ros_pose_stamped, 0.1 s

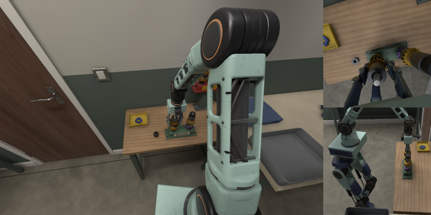R 465 102 131, 0 0 -100, 23 -97 0, 56. Base. Camera 0 142 750, 69 6 -72, 9 -100 0
pose: {position: {x: 0.4653, y: 0.1022, z: 0.1314}, orientation: {x: -0.993, y: -0.118, z: -0.001, w: 0.000}}
gripper: {position: 0.0558}
base: {forward: 0.0000, left: 0.0000, turn_left: 0.000}

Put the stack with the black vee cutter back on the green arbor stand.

pose: {position: {x: 0.4653, y: 0.1022, z: 0.1334}, orientation: {x: -0.993, y: -0.118, z: -0.001, w: 0.000}}
gripper: {position: 0.0466}
base: {forward: -0.0001, left: -0.0001, turn_left: 0.000}
